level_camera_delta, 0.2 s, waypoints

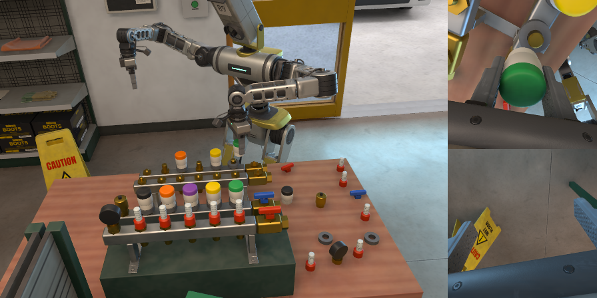R -444 660 1630, 0 100 0, 24 0 -97, 110. L 18 748 1167, 1 100 0, -31 0 95, 40. Base. Camera 1759, -3 54 84, 100 5 0

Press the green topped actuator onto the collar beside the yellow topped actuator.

R500500500 L478512505500500500490 B500500500
